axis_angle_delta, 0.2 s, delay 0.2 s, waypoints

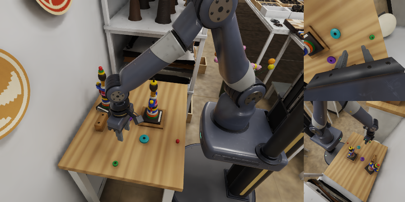R 485 182 111, -1 0 -100, 17 99 0, 45. Base. Camera 310 577 677, 12 -72 -68, -98 -19 2

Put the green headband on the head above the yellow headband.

position: 1.8 6.9 -5.4; rotation: 0.77 -0.63 0.12 0.6
base: 0.0 0.0 0.0
